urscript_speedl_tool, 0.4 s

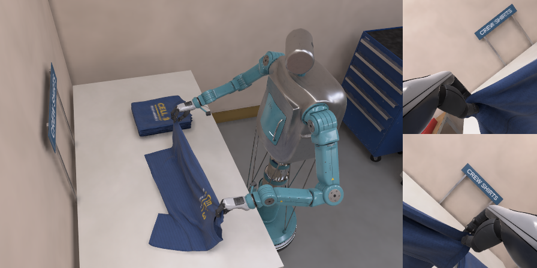R -93 1246 1380, -48 87 -14, -83 -50 -25, 0, tips 16 38 124, 22 53 126, 3 52 124. L 124 1246 796, -51 86 -2, 83 49 24, 0, tips 14 -34 125, 17 -49 125, 4 -49 126. Base. Camera 2258, 3 70 72, 100 -4 0

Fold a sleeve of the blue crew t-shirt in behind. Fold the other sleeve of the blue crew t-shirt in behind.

speedl(in_tool([0.001, -0.090, 0.022, 0.04, 0.00, 0.00]), a=5) # right
rq_move(255) # right
set_thumb([0.000, 0.000, 0.000]) # right
set_index([0.000, 0.000, 0.000]) # right
set_middle([0.000, 0.000, 0.000]) # right
speedl(in_tool([-0.002, 0.091, 0.022, -0.02, 0.00, -0.01]), a=5) # left
rq_move(254) # left
set_thumb([0.000, 0.000, 0.000]) # left
set_index([0.000, 0.000, 0.000]) # left
set_middle([0.000, 0.000, 0.000]) # left
set_base([0.000, 0.000, 0.000])
